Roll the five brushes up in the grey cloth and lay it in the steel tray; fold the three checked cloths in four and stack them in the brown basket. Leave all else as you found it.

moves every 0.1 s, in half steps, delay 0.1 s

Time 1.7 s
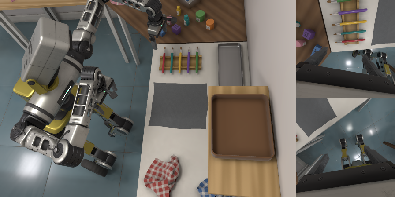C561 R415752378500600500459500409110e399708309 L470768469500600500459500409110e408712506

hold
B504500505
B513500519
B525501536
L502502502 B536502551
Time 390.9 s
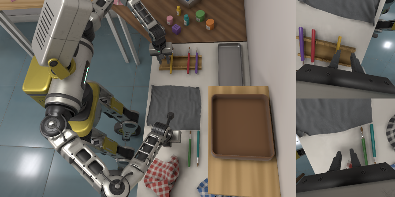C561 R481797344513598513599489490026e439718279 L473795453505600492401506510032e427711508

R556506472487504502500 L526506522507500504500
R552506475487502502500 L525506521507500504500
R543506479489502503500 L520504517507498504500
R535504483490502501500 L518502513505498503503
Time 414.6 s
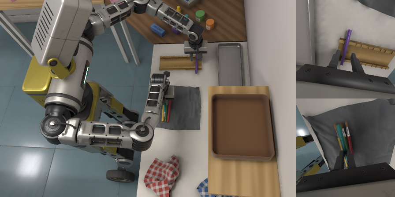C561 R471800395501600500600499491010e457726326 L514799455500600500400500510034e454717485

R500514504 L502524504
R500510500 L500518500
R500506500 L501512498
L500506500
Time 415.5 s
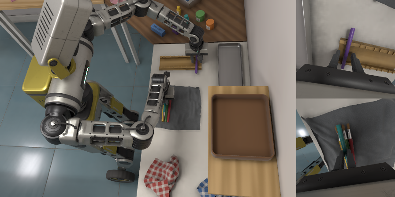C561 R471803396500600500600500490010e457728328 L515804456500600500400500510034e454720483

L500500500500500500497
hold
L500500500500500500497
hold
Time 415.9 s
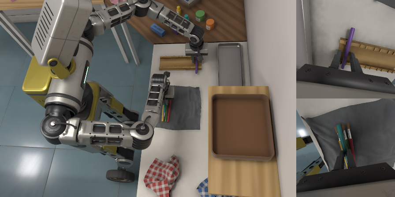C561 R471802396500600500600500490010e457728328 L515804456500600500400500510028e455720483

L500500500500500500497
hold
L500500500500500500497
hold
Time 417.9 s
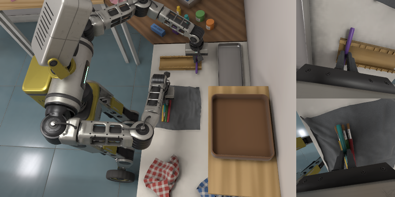C561 R471803396500600500600500490010e457728328 L515804456500600500400500510010e455720483

R501510498
R500506500
hold
R502502501
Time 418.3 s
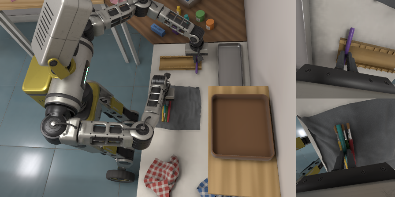C561 R471805396500600500600500490010e456729329 L515804456500600500400500510010e455720483

hold
R500500500
R500498500500500500508
hold
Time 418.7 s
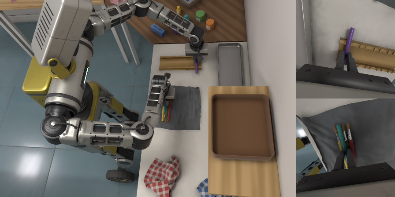C561 R471805396500600500600500490018e456729329 L515804456500600500400500510010e455720483

R500500500
hold
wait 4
R500494500 L500492500
R499486497 L501484498
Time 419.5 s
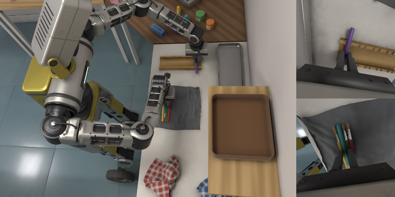C561 R471805396500600500600500490018e456729329 L515804456500600500400500510010e455720483

R498480492 L497476494
R494476487 L490470485
R488474477 L483468474
R484476463 L473472463
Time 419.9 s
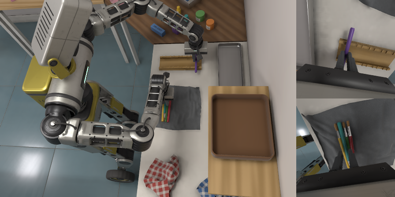C561 R470801394500600500600500490018e457727326 L514798454500600500400500510010e454718485

R480480451e501480447 L464480451e496484507
R475486444e497482442 L458488441e501488503
R472490437e491486437 L454494436e504494498
R472492437 L451496432
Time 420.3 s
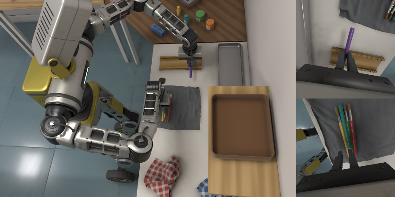C561 R466797383500600500600500490018e457724315 L505794442500600500400500510010e454715486

R473494443 L452498431
R475496448 L452502431
R477498456 L453504433
R480498463 L454504432
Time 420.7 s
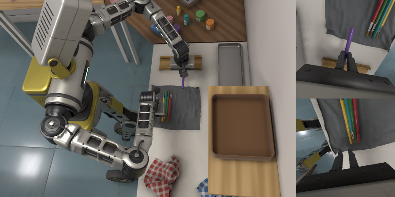C561 R460795371500600500600500490018e453722302 L495794427500600500400500510010e455716484

R483500469 L455506430
R484502472 L458506429e522506462
R483502474 L458506429e522506458
R483502474 L457506431e522508455
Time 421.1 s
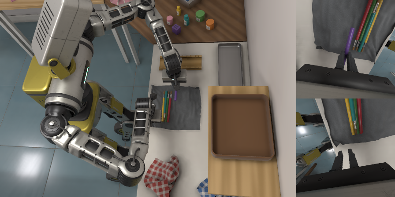C561 R456795364500600500600500490018e450721295 L485796412500600500400500510010e460718477

R483502474 L456510433
R482502476500500500503 L461512436
R483502478 L467514446
R483502481500500500510 L472516456
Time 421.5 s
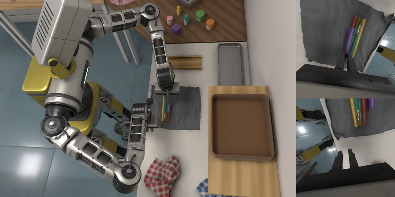C561 R452796358500600500600499490018e446721289 L476798396500600501400500510010e464721464

R485502486 L480518470498500499500
R487502490 L488516481
R492502493 L496514491
R495502497 L499510497
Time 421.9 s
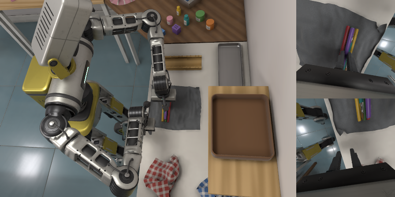C561 R449796355500600500600500490028e445721286 L473802392500600500400500510010e465724460

L502506501
hold
L499500502
hold
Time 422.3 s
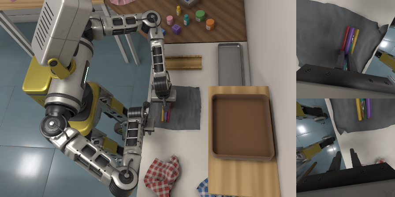C561 R449796355500600500600500490028e444721286 L473802392500600500400500510010e465725460

L500500500
L503502499
L503504499
L504508500
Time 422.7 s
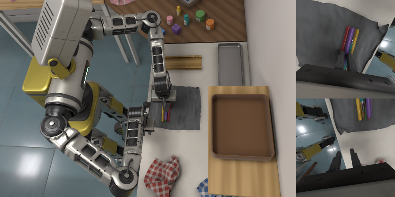C561 R449796355500600500600500490028e444721286 L473803392500600500400500510010e465725460

L506510501
L507508500
L505506499
hold
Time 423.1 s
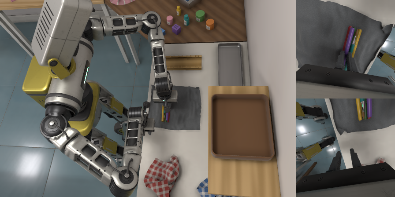C561 R449796355500600500600500490028e444721286 L474805392500600500400500510010e465726459

hold
hold
hold
hold
L500500500500498500507
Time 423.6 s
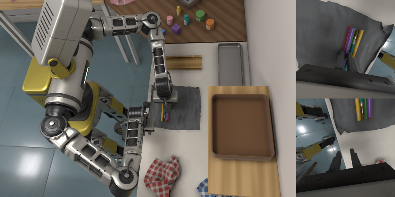C561 R449796355500600500600500490028e444721286 L474805392500600500400500510010e465726459

hold
L500500500500500500500
hold
hold
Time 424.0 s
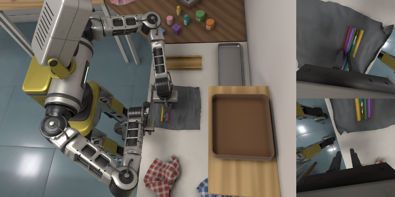C561 R449796355500600500600500490028e444721286 L474805392500600500400500509017e465726459

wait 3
L499492502
R500500504 L498484503
R499500509 L494476510
R500500516 L488474521
R502502524 L478474534
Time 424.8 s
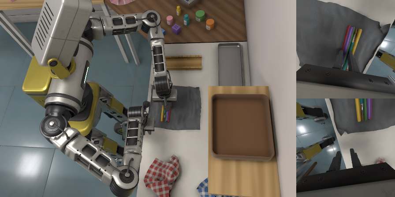C561 R449796356500600500600500490028e445721287 L474802393500600500400500509017e465724461

R503502534 L469476545
R504504541e523504536 L462484554
R503504546 L455494557502500501506
R505506547 L453502553e476492549
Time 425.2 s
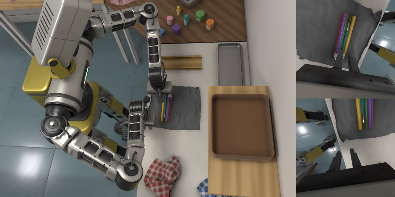C561 R449797363500600500600500490028e449723294 L467797402500600500400500509017e462721471

R503506546 L451506548500500500506e476494541
R501506542502500501500 L458506536
R502504536 L467508525
R502504524 L477508516
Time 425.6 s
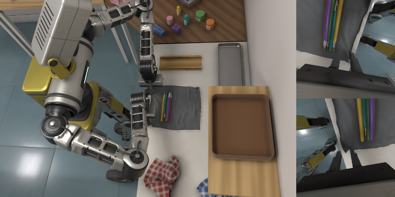C561 R450798373500600500600500490028e453725303 L457797412501600500400501509028e456720481

R501502514 L485504510502502501500
R500502507 L493502505
R501500503
hold
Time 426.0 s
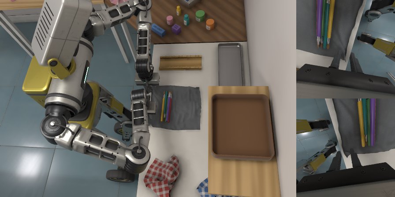C561 R450799377500600500600500490028e454726307 L454799415500600500401500510028e455721483

hold
R500502500 L500502500
R500506500 L502506501
R500510500 L503510499
R500514500 L501514498500500500497
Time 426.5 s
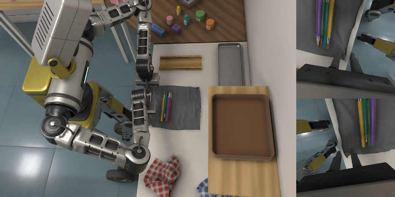C561 R450799377500600501600500490028e453727307 L454800415500600500400500510028e455721483

R500518500 L501518498
R502520501 L503522499
R502522501 L504522500
R500522500 L503522499499498502497
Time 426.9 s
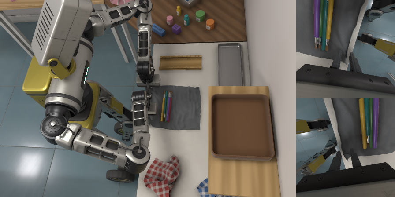C561 R450803377500600500600500490028e453729307 L454803415500600501400500510025e455723482

R500520500498500499500 L503518499
R503516499 L502514501
R503510499 L502512501
R500506500 L501508498
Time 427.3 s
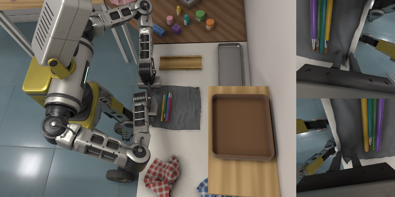C561 R450807377500600500600500490028e452731309 L455807415499600500400499509022e454725481

hold
L500500500
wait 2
R500500500
R500502500 L500502500
L500504500
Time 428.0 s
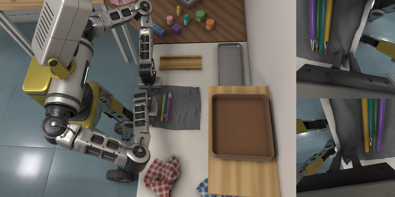C561 R450808377500600500600500490028e452731309 L455808414500600500400500509022e454726481

hold
R502502501
R504502500 L502504501
R505502499500500500495 L504504500500500500497
R505502499
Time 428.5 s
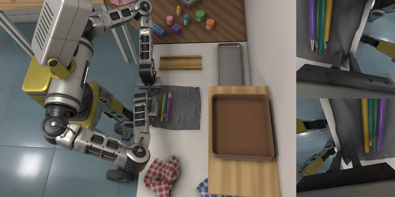C561 R451808377500600500600500490028e452731309 L455808414500600500400500509022e454726481

R505502499500500500495 L504504500500500500497
R507504500
R507504500500500500496 L504504500500500500497
R505502499 L507504500
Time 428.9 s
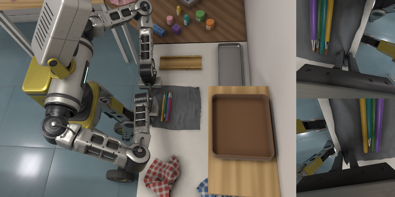C561 R452808377500600500600500490014e452731309 L456808414500600500400500509012e454726481

R505502499500500500496 L507504500500500500497
R507504500 L507504500
R505504499499500502497 L506504501500500500497
R505504499 L506504501
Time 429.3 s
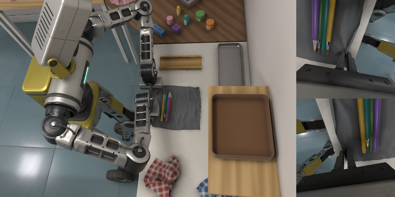C561 R453808377500600500600500491010e452731309 L457808414500600500400500509009e455726481

R505504499500500500497 L504506500500500500504
L504504500
L504504500500500500495
R501502498
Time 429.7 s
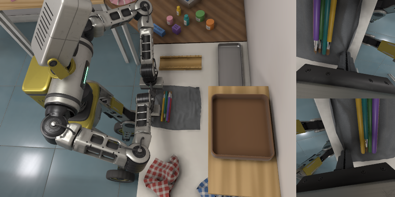C561 R454808377500600500600500491002e452731309 L457808414500600500400500509003e455726481

L502504501
R501504498
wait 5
L502506501
hold
hold
R504500498499500502500 L502502501501500503500
R504496498500502504500 L504498500
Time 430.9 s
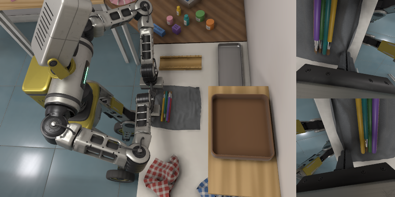C561 R454808377500600500600500491002e452731308 L457808414500600500400500509002e455726481

R506488497500502507500 L507490500501500505500
R508482498499500509500 L507482500502500508500
R511480497500500512500 L509478501503500511500
R513480498502500513500 L513480501502502513500
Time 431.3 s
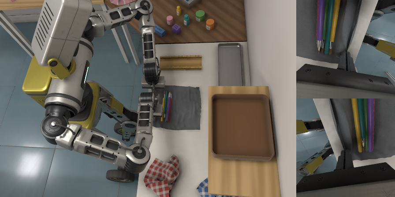C561 R456805377493600500599507490002e453729308 L459805414494600501401493509002e456724480

R514482496501500514500 L514482499501502514500
R515482497501500514500 L517482498503500515500
R517484498500500516500 L517482498503500515500
R517484498502500517500 L517484498502500517500
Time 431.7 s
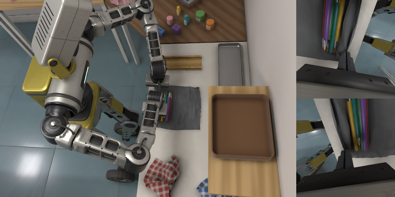C561 R459801376484599501598516490002e453728307 L462802414484599502402484510002e457722479

R517486498502500517500 L519488499502500517500
R518490497503500515500 L519488499502500517500
R520494498502500517500 L519492499503500515500
R520496498502500517500 L522496499503500515500
